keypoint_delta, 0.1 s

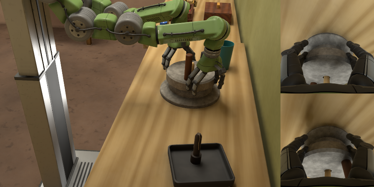R 252 632 1034, -4 100 9, -91 0 -42, 102, tips 19 -59 147, 18 59 147, -18 65 146, -18 -65 146. L 167 633 1222, 4 100 -9, 91 0 41, 101, tips 18 59 146, 18 -58 147, -18 -65 146, -18 65 146. Base. Camera 1646, -1 54 84, 100 1 0

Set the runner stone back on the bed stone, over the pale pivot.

R498504507493499504501498507t500500500i500500500m500452499r500547499 L501497493508499496499500493t500500500i500500500m500547498r500452499 B500500500
